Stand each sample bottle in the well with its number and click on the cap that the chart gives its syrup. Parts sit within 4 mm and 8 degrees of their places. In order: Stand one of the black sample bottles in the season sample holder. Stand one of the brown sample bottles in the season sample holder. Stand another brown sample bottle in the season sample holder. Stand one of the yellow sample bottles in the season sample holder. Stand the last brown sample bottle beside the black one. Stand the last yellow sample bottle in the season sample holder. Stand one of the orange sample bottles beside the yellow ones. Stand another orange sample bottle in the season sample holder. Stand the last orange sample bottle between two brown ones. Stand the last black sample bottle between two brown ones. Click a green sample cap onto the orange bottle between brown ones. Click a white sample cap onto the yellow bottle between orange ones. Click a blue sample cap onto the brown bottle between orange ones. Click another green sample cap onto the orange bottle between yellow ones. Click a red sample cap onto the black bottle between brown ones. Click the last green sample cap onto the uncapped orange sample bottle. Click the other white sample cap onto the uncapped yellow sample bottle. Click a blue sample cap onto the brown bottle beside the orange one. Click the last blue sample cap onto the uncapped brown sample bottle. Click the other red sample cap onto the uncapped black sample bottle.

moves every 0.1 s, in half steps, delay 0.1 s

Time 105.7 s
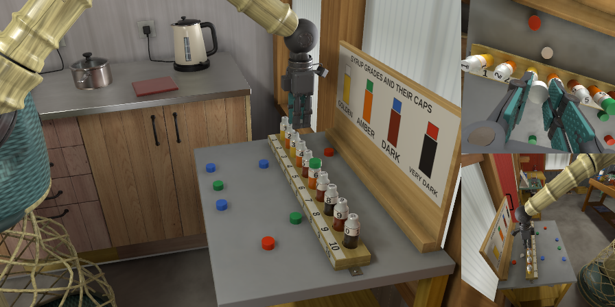C529 R539622512500600500515500401027e442496501

R494522510
R500518500
hold
hold
hold
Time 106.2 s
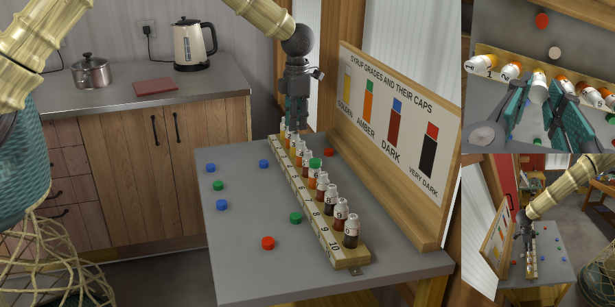C529 R538625515500600500515500401027e442497503

R498510500
R498520500
R498526500
R498524500
R498524500
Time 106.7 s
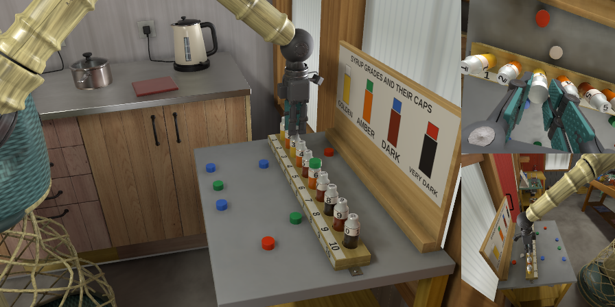C529 R538629515500600500515500401027e444498503

R500524500
R500524500
R498526500
R498528500
hold
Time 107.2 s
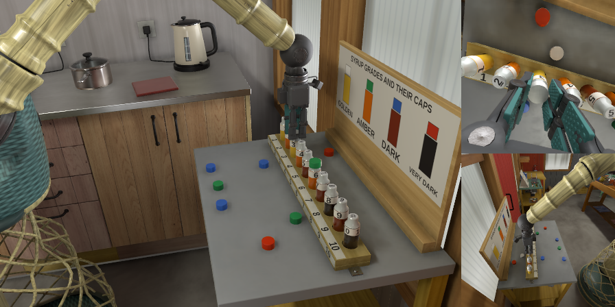C529 R538632514500600500515500401027e445500503

hold
R498508500
R498492500
R498488500
R498488502
hold
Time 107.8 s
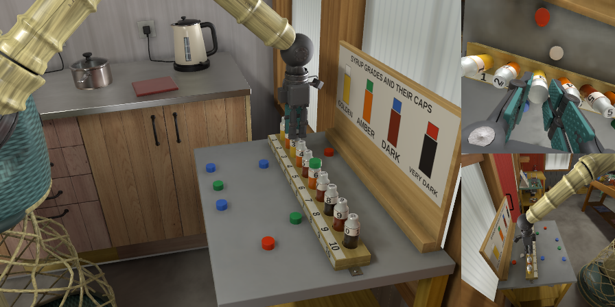C529 R538631514500600500515500401027e444499503

hold
hold
R498504500e500506508
R498508500e500508508
R498508500e502506504
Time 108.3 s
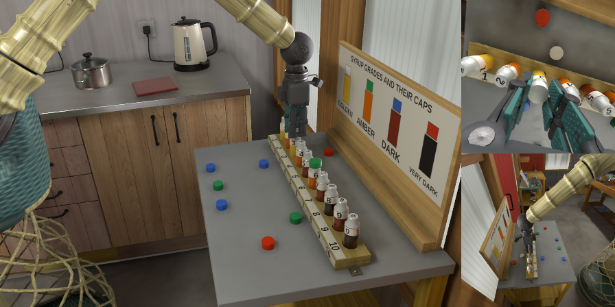C529 R538631515500600500515500401027e444500504

R500504500500500500513e502502500
Re502500498
hold
hold
hold
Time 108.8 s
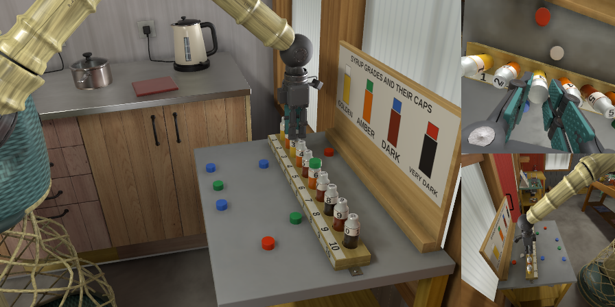C529 R538632515500600500515500401027e444500504

hold
hold
hold
R498496500
R496478500
R494460500500500500511
